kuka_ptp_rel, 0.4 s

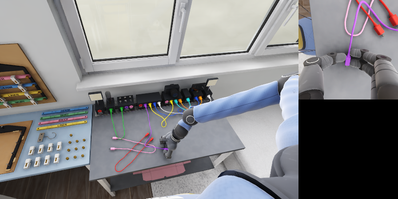R joints 60 56 -112 115 -35 -25 143, 477 -203 6, 6 24 -97, 98 -19 1, 8, tips 0 -17 160, 15 13 161, -15 15 159. Torso joints 892. Base. Head -16 49. Camera 130 38 961, 63 -21 -75, -28 -96 3

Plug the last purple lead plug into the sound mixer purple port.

GRIP(0.0)
SET_thumb({thumb_x 0.0, thumb_y 22.6, thumb_z -14.6})
SET_index({index_x 0.0, index_y -14.4, index_z -10.5})
SET_middle({middle_x 0.0, middle_y -14.7, middle_z -10.0})
